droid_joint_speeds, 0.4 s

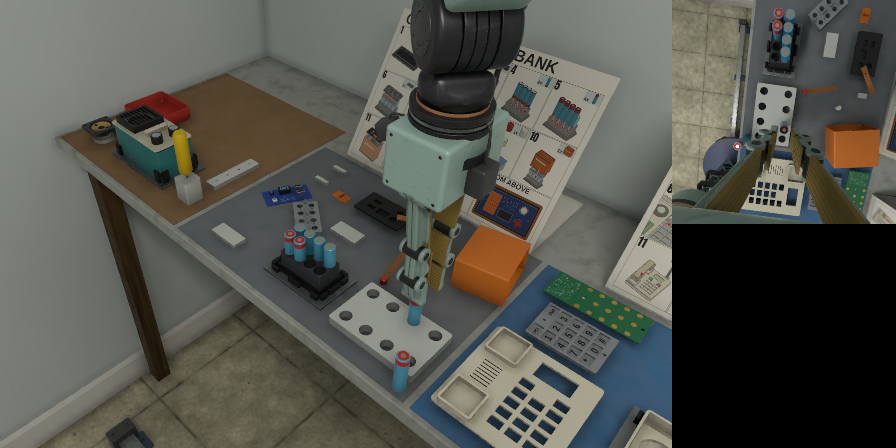R joints 36 33 122 0 25 -36, 543 -365 103, 0 0 -100, 0 -100 0, 26. Torso joints 150. Camera 261 115 643, 52 -57 -64, -73 -69 1

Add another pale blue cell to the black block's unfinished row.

[0.00, 0.02, 0.01, 0.00, -0.04, 0.00, 0.85, 0.000]
